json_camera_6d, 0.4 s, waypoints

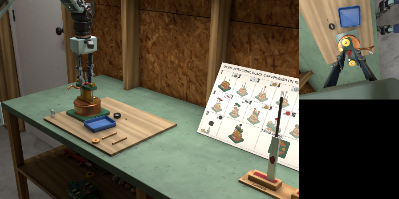R -274 -87 1549, 0 93 36, -70 25 -67, 34. Base. Camera 650, 0 -93 -36
{"arm": {"position": [-0.274, -0.087, 1.549], "rotation": [0.711, 0.254, -0.656, -0.703, 0.250, -0.665], "gripper": 0.034}, "base": [0.000, 0.000, 0.000]}

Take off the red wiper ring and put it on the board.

{"arm": {"position": [-0.275, -0.087, 1.549], "rotation": [0.711, 0.254, -0.655, -0.703, 0.251, -0.665], "gripper": 0.001}, "base": [0.000, 0.000, 0.000]}
